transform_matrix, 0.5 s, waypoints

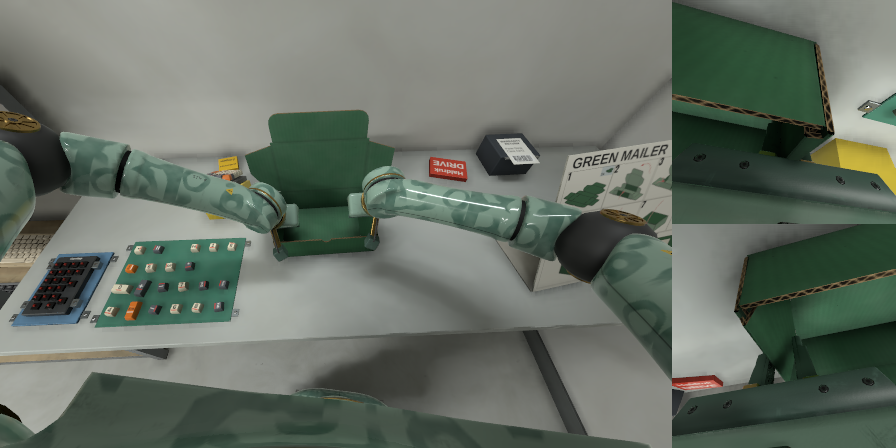R 556 -26 49, 50 10 -86, -20 98 0, 24. L 517 191 20, 48 8 -87, -18 98 -1, 9. Base. Head 6 54. Camera 138 8 561, 58 6 -81, 11 -99 0
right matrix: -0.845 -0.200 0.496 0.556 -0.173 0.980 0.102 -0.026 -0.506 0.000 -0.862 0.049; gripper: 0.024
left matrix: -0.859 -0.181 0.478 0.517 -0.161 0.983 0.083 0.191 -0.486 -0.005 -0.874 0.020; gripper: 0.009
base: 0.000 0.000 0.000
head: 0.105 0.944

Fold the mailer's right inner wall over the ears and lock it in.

right matrix: -0.848 -0.201 0.491 0.560 -0.180 0.980 0.090 -0.033 -0.499 -0.012 -0.867 0.034; gripper: 0.008
left matrix: -0.852 -0.173 0.494 0.516 -0.153 0.985 0.081 0.192 -0.500 -0.007 -0.866 0.029; gripper: 0.026
